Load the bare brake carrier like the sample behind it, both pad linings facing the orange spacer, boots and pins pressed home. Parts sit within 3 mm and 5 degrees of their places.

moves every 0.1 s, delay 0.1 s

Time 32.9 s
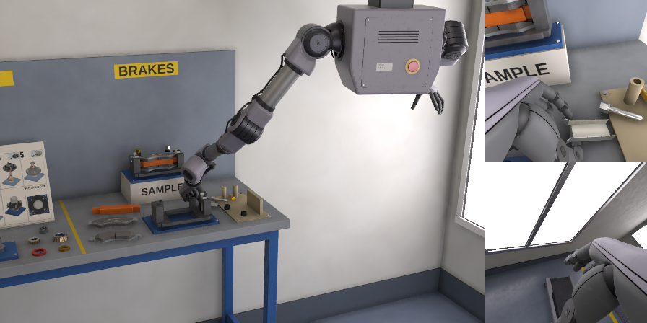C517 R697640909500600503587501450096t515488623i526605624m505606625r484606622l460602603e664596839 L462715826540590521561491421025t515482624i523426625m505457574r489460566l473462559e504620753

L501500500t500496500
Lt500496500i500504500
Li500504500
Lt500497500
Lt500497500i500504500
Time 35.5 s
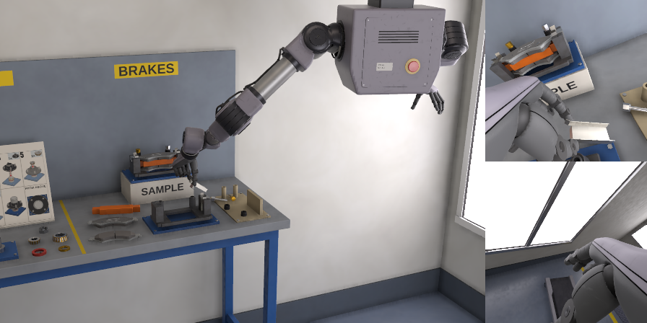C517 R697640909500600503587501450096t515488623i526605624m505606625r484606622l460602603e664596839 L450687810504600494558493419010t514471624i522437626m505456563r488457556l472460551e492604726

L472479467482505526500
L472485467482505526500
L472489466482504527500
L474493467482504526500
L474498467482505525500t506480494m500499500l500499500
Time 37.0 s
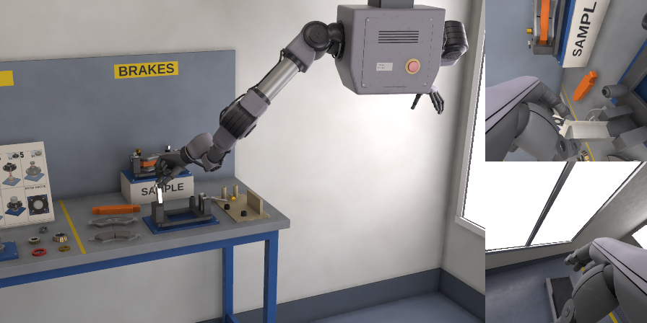C517 R697640908500600503587501450096t515488623i526605624m505606625r484606622l460602603e664596839 L427683784439568458553495415010t515471624i522437626m505455563r488457556l472460551e499609720

L499505502503500502500
L500505499506500503500
L503506493509500504500
L503507491511500505500
L503510490512501505500
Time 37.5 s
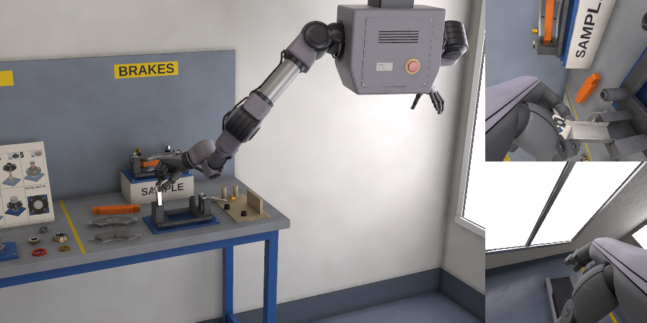C517 R697640909500600503587501450096t515488623i526605624m505606625r484606622l460602603e664596839 L427686783436568466553508416010t515471624i522437625m505455563r488457556l472460551e502610718

L502513493510501504500
L501517495
L500518498502500500500
L499516500
L498513499t503484496i499516494
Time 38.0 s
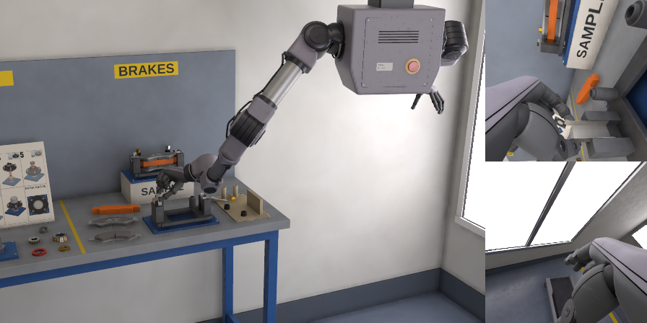C517 R697640909500600503587501450096t515488623i526605624m505606625r484606622l460602603e664596839 L428694781433569473552518417010t516472624i522437625m505455563r488457556l472460551e506614720

L499508500t501495499i500505499
L500504500t500501500i500499500
hold
L500501499t501501500
Lt501500500
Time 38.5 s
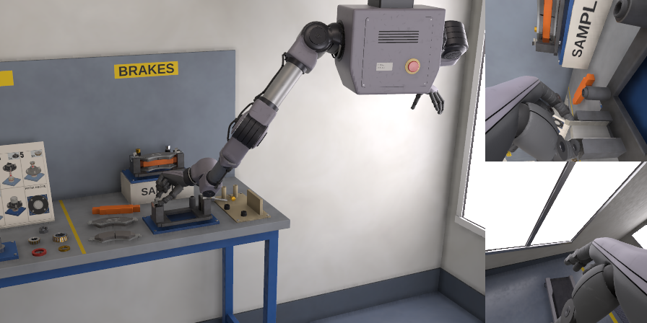C517 R697640909500600503587501450096t515488623i526605624m505606625r484606622l460602603e664596839 L427696781433569473552518416013t514473624i522434626m505455563r488457556l472460551e506616722

Lt501502500i500499500
Lt502506500i501495500m500500501r500500501l500500501
Lt502511500i501491499m500501505r500501505l500501504
Lt502512500m500502507r500503506l501503505
Lt502511501i501496500m500502508r500502507l501502506
Lt502509501m500500506r500501505
Lm500500504r500500504l500500503
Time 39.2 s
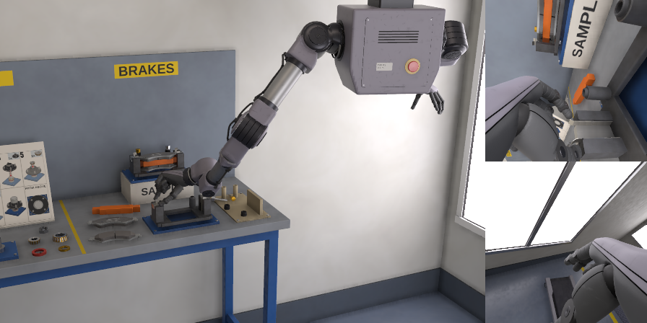C517 R697640909500600503587501450096t515488623i526605624m505606625r484606622l460602603e664596839 L427696781433569473552517416024t514481624i523426625m505457571r489460563l473462557e506615722

Lt503506501
Lt501500500
Lt501497500m500500501l500500501
R500500499500499500500 L501498501t501495500
R500500495501494498500 L505490503t501494500
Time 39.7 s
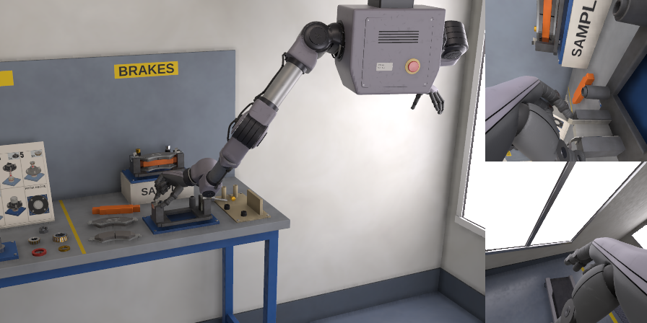C517 R697640908500600503587501451096t515488623i526605624m505606625r484606622l460602603e664597839 L428696781433569473552517416029t515486624i523426626m505457574r489460566l473462559e506615721

R499500490502487497500 L510481506500500499500t501494500
R498502482502478495500 L519478511495501493500t499496500
R499502476503470492500 L527481518490504486500t499499500
R499501473504467491500 L533489524487510478500t499500500
R499501472504466491500 L535496524488515474500
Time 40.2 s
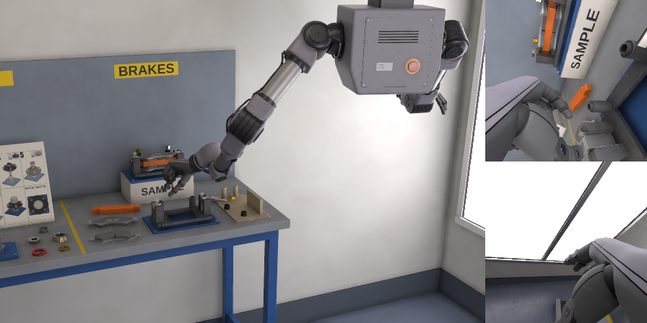C517 R697640899508599510599493490096t515488623i526605624m505606625r484606622l460602603e664619819 L439688788445577468548498412024t515480625i523426626m505457574r489460566l473462559e502609716

R499501473504467491500 L535499524492519474500
R500501472504466491500 L535500524495523474500
R500501472504466491500 L534500522500525475500
R501500473504467491500 L532500522505525478500
R501500474504468492500 L530501519508525480500
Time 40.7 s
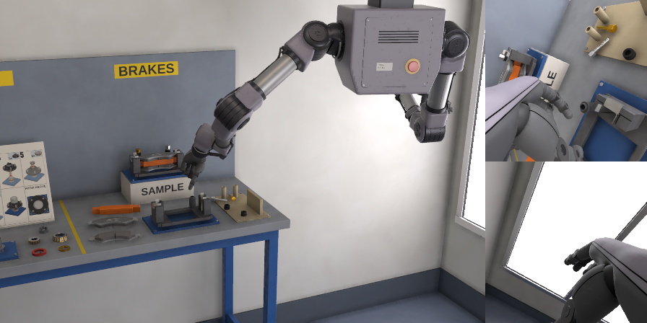C517 R697640886514596524585476547096t515488623i526605624m505606625r484606622l460602603e669634788 L458689800471594481504481402024t515481625i523426626m505457574r489460566l473462559e492599718

R501501474503468492500 L530501519510525482500
R500501475503469492500 L524500516511520486500
R501501473504467492500 L518499514511514490500
R502500473504467492500 L510500507507507494500
R502500474504467492500
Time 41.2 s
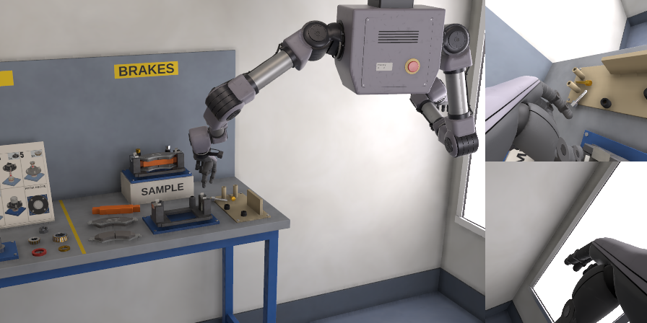C517 R697640872512592537541461583096t515488623i526605624m505606625r484606622l460602603e693633758 L470689809490599503470500405024t515481625i523426626m505457574r489460566l473462559e487594721

R501501479503472494500
R500501484502479496500 L500500500500500500500
R500501492501489499500
R500501497
hold
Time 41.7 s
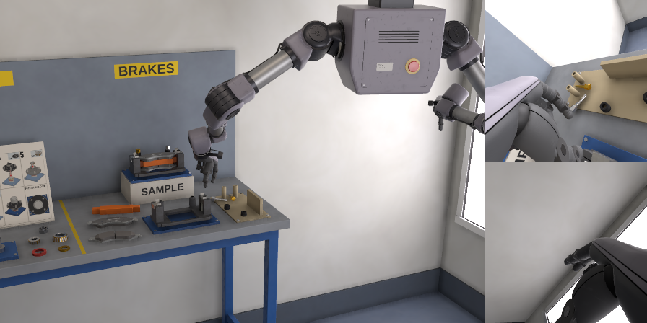C517 R697640865505590543510457590096t515488623i526605624m505606625r484606622l460602603e719617746 L470689809490599504470501405024t515481625i523426626m505457574r489460566l473462559e487594722

R500500500500500500500
hold
hold
Lt500502500i500497501m500500502
Lt500510501i501487502m500497518
Lt500522501i502477501m500483539
